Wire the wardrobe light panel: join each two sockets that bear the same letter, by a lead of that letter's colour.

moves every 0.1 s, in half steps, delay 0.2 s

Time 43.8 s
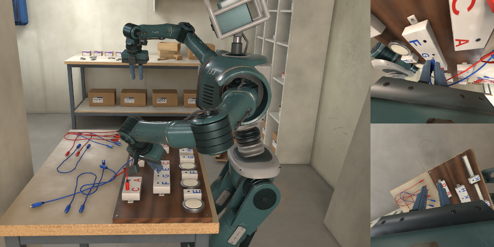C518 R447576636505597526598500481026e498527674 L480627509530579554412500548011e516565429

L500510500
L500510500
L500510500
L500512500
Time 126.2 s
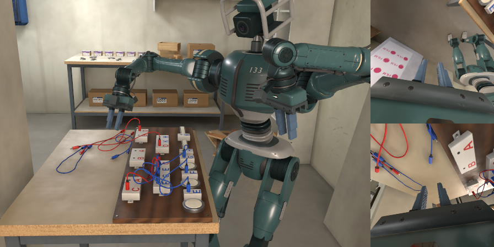C518 R432614564477585452591501458026e459562664 L568576457524596511457500590026e625532473

R502550499485520510500
R503542501491510504500
R500532500
R498518501
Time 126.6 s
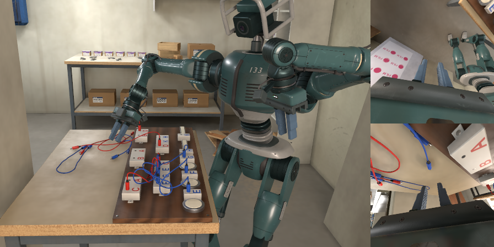C518 R433626563461575446581500441026e459564665 L568576457524596511457501590026e625532473

hold
hold
hold
R500514500500504500500
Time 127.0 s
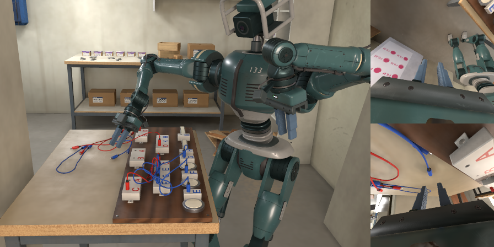C518 R432629564460574446581500441026e459564664 L568576457524596511457501590026e625532473

R498528501500506500500
R499534503
R501536502
R500534500
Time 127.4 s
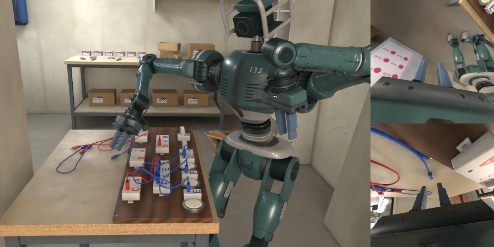C518 R432634564459574447579500439026e457564662 L568576457524596511457501590026e625532473

R502528499
R501520502
R498512501500500500481
R500506500
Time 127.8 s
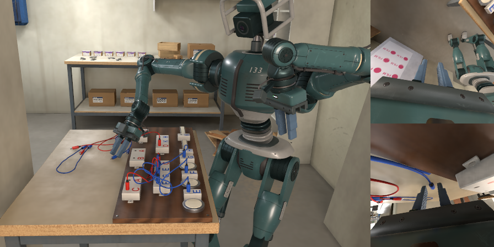C518 R432640564459574447579500439026e455565660 L568576457524596511457501590026e625532473

hold
hold
R496500502
R496486502
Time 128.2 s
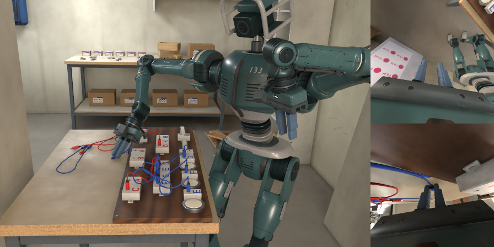C518 R433641564459574447579500439011e455565660 L568576457524596511457500590026e625532473

R498468501
R500448500507498496500
R500436500513496491500
R502434499523492484500
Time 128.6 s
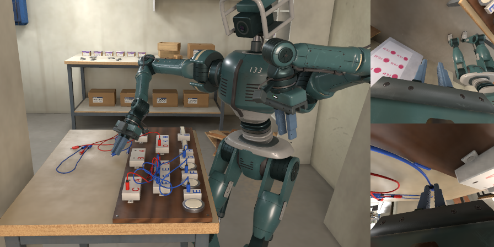C518 R432634564460576448579500439011e457564662 L568576457524596511457501590026e625532473

R504434500531488478500
R513434503535486476500
R521438507538484477500
R532446515539484476500e476468452
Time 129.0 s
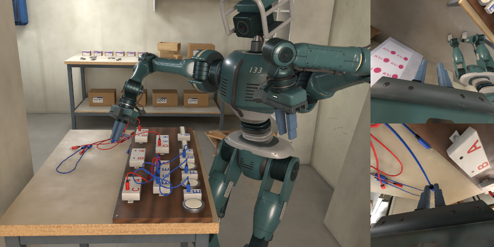C518 R434619565476590464584500446011e455561659 L568576457524596511457501590026e625532473

R542454522540484478500
R550466529541484480500
R557480534542486481500
R560490535542486481500
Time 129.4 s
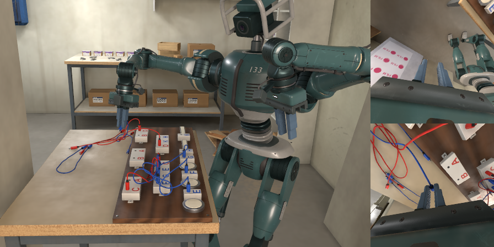C518 R443609569495599491591500458011e450555649 L568576457524596511457501590026e625531473

R561496537543484483500
R562502539544484485500
R563506538542486486500
R563510538543486488500e489488445
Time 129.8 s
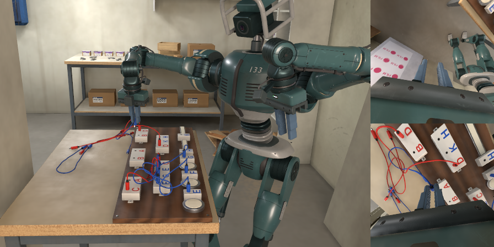C518 R456607578507597524595501470011e447552640 L568576457524596511457501590026e625531473

R562514539544484489500e490490438
R558528536544486489500e490502434
R552544532542486490500
R536552523530490494500
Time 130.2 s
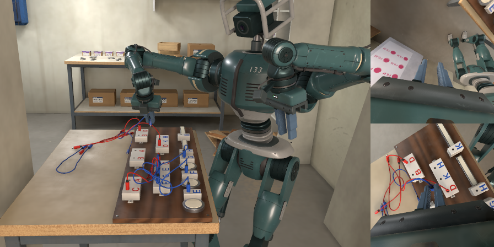C518 R470611586510583555598501481011e444551626 L568576457524596511457501590026e625531473

R517554512516494496500
R507546505
R504534503500500500500
R500520500
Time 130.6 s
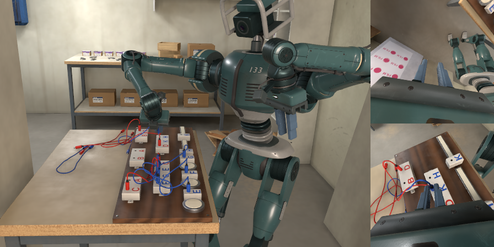C518 R475622589510573568599500486011e443556617 L568576457524596511457501590026e625531473

hold
hold
hold
R500490500
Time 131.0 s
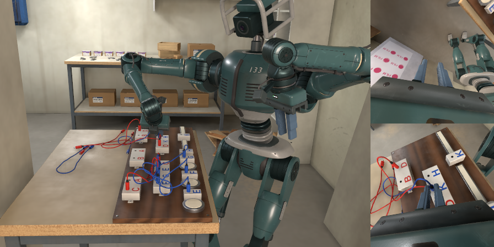C518 R475625589509573568599500486011e443557616 L568576457524596511457501590026e625531473

R500480500
R502472499
R502466499
R500468500
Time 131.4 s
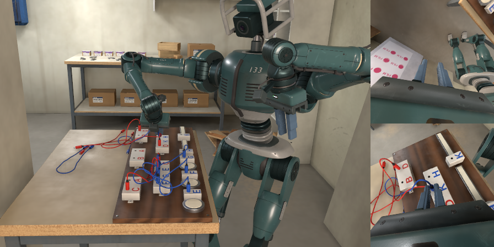C518 R475621589509573568599500486011e443556617 L568576457524596511457501590026e625531473

R500472500
R500480500e502482499
R500488500e503478496
hold
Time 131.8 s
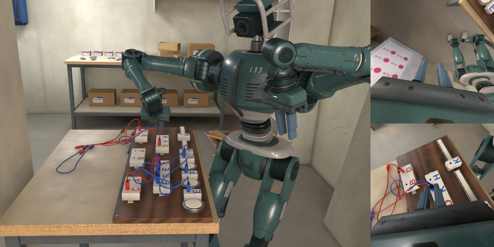C518 R475615589509573568599500486011e443552618 L568576457524596511457501590026e625531473

R500498500
hold
hold
hold
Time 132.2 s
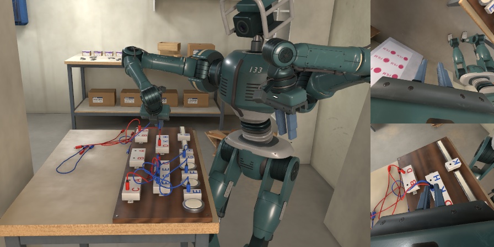C518 R475614589509573568599500486011e444551618 L568576457524596511457500590026e625531473

R500498500
R500488500
R500476500500498500500
R502464499e504474503
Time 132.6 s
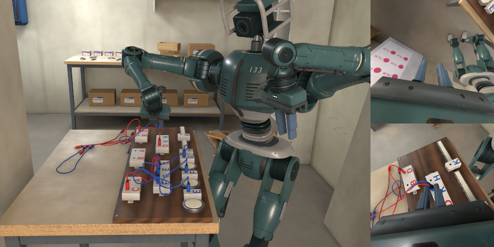C518 R475613589509573568599500486011e444550618 L568576457524596511457501590026e625531473

R503458501500496500500e508460498
R514464502500486500500
R529476504502478499500
R538488506502474499500e507474465
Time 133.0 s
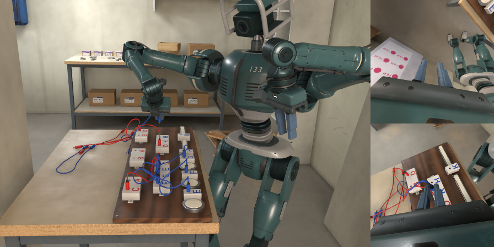C518 R476605589505573568600500492011e445544618 L568576457524596511457501590026e625531473

R541500506500472500500e510470457
R534516506500474500500e507484456
R522532505500478500500e504502458
R513544503499480498500
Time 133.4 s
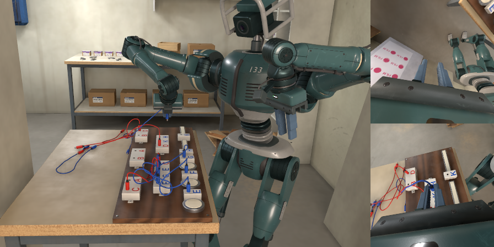C518 R485605591491573568599500513011e447539609 L568576457524596511457501590026e625531473

R507548501499482498500
R505548502500484500500
R503548501500484500500
R498546501500484500500
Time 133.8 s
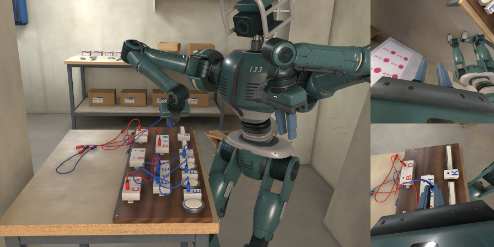C518 R487615591482572566596500527011e447544601 L568576457524596511457501590026e625531473

R490542498498486501500
R473526495498492501500
R459510494500496500500
R461502493
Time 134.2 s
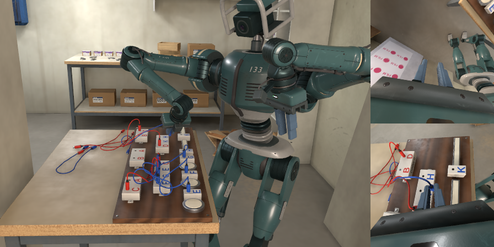C518 R484624591475573564593500536011e446549598 L568576457524596511457500590026e626531473

R468498494
R477498494
R485500496
R491500500
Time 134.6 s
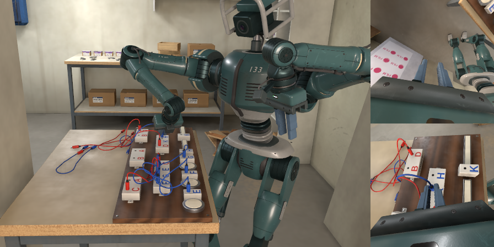C518 R477624589475573564593500537011e445548602 L568576457524596511457500590026e626531473

hold
R500500500
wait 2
R499504498
R497506499
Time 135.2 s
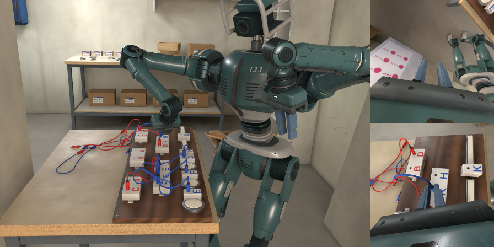C518 R475624589475573564593500537011e445548603 L568576457524596511457500590026e626531473

R498508501
R498510501
R500512500
R500512500e500502496
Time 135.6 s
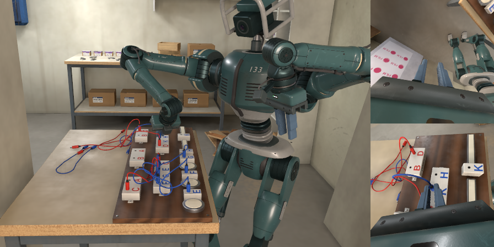C518 R475626589475573564593500537011e445549603 L568576457524596511457501590026e625531473

R500512500e500502496
R500512500e500502496
R500514500
R500518500
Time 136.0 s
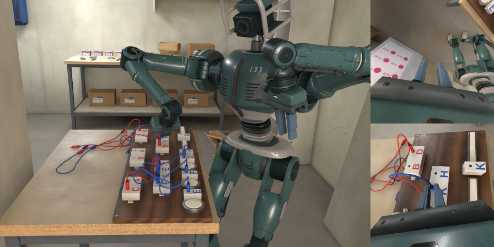C518 R475627589474572564593500537011e445550601 L568576457524596511457500590026e625531473

R500520500
R500520500
R500518500
hold
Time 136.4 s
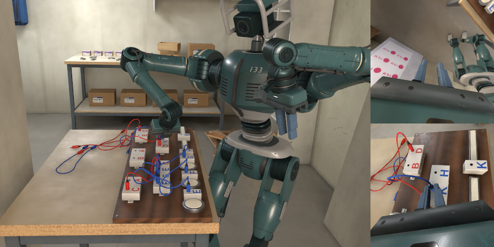C518 R475629589474572565593501537011e445551600 L568576457524596511457500590026e625531473

hold
hold
hold
hold
